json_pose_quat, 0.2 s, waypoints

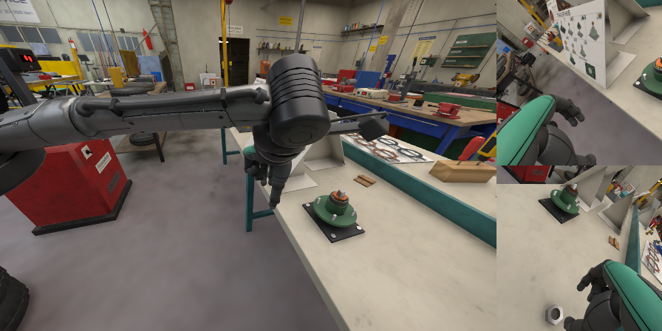R 212 -604 76, 0 1 -100, 95 33 1, 28, tips 15 17 124, 15 76 125, 6 44 74, -10 40 66, -22 40 60. L 406 -101 202, 0 1 -100, -100 9 0, 52, tips 15 -13 125, 24 -80 125, 7 -80 125, -10 -40 66, -22 -39 59. Base. Camera 151 -14 430, 83 -13 -53, -14 -99 2
{"right": {"position": [0.212, -0.604, 0.076], "rotation": [0.001, -0.581, -0.814, -0.004], "gripper": 0.028, "thumb": [0.015, 0.017, 0.124], "index": [0.015, 0.076, 0.125], "middle": [0.006, 0.044, 0.074], "ring": [-0.010, 0.040, 0.066], "little": [-0.022, 0.040, 0.060]}, "left": {"position": [0.406, -0.101, 0.202], "rotation": [0.005, -0.675, 0.738, 0.005], "gripper": 0.052, "thumb": [0.015, -0.013, 0.125], "index": [0.024, -0.080, 0.125], "middle": [0.007, -0.080, 0.125], "ring": [-0.010, -0.040, 0.066], "little": [-0.022, -0.039, 0.059]}, "base": [0.000, 0.000, 0.000]}

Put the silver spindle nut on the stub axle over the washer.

{"right": {"position": [0.211, -0.603, 0.072], "rotation": [0.001, -0.580, -0.815, -0.004], "gripper": 0.027, "index": [0.014, 0.076, 0.125], "middle": [0.006, 0.043, 0.075], "ring": [-0.010, 0.040, 0.067], "little": [-0.021, 0.040, 0.060]}, "left": {"position": [0.405, -0.101, 0.202], "thumb": [0.016, -0.013, 0.125], "little": [-0.021, -0.039, 0.060]}}
